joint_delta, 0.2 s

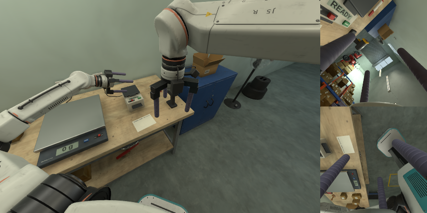R joints 136 15 80 99 101 105 -134, 428 77 345, 0 0 -100, 0 -100 0, 116. L joints 164 94 21 105 -43 -41 118, 664 416 249, 74 -56 -38, 67 58 47, 115. Torso joints 769. Camera 133 27 631, 69 21 -70, 29 -96 0

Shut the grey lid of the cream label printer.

done
